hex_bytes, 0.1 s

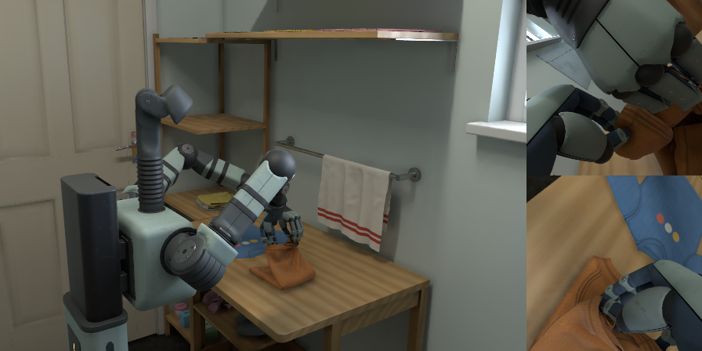R 31 613 1487, 17 92 -36, -37 40 84, 0, tips 16 44 101, 20 50 107, 4 42 104, -10 39 102. L 103 610 1537, 24 93 -29, -60 38 71, 0, tips 14 -38 101, 18 -49 106, 6 -48 105, -11 -42 103. Base. Camera 726, 0 25 97, 100 -1 0

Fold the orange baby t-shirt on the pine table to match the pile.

81187981A845800800FFF8008008008008008008008008008008008007FD87F82681E8047FFFFF800800800800800800800800800800800800800800800
